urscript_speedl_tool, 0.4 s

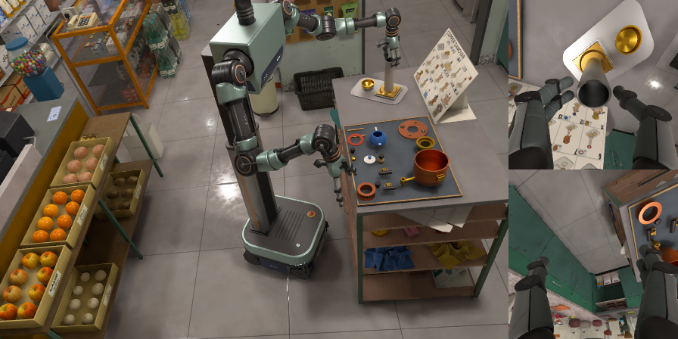R 120 1126 964, 27 96 -12, 41 0 91, 126, tips 0 -75 146, 12 74 147, -12 74 147. L 474 1206 1832, 0 100 0, -26 0 96, 57, tips 0 38 145, 12 -36 146, -12 -37 146. Base. Camera 2268, -14 70 70, 98 19 0

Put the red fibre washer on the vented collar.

speedl(in_tool([0.000, 0.000, 0.000, 0.00, 0.00, 0.00]), a=5) # right
rq_move(0) # right
set_thumb([0.000, 0.000, 0.000]) # right
set_index([0.000, 0.000, 0.000]) # right
set_middle([0.000, 0.000, 0.000]) # right
speedl(in_tool([0.002, 0.000, -0.098, 0.00, 0.00, 0.00]), a=5) # left
rq_move(137) # left
set_thumb([0.000, 0.000, 0.000]) # left
set_index([0.000, 0.000, 0.000]) # left
set_middle([0.000, 0.000, 0.000]) # left
set_base([0.000, 0.000, 0.000])
